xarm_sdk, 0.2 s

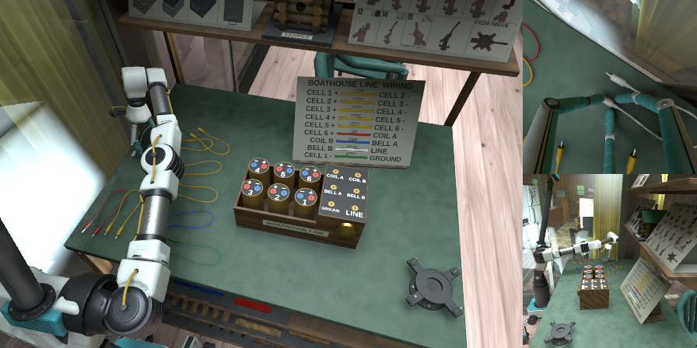R 703 83 21, -24 9 -97, 97 -3 -24, 21, tips 0 -17 200, 15 8 199, -15 8 199. Base. Camera -80 -557 992, 60 14 -78, 19 -98 -3
arm.set_servo_cartesian([702.6, 83.1, 20.5, -166.1, -4.8, 87.3])
arm.set_gripper_position(103)
arm.move_thumb(0.0, -17.2, 199.8)
arm.move_index(14.7, 8.4, 199.2)
arm.move_middle(-14.7, 8.4, 199.2)
base.move(0.0, 0.0, 0.0)

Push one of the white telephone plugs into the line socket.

arm.set_servo_cartesian([702.8, 81.5, 17.0, -166.1, -4.8, 87.3])
arm.set_gripper_position(105)
arm.move_thumb(0.0, -17.1, 199.7)
arm.move_index(15.0, 8.4, 199.2)
arm.move_middle(-15.0, 8.5, 199.2)
base.move(-0.1, 0.2, 0.0)
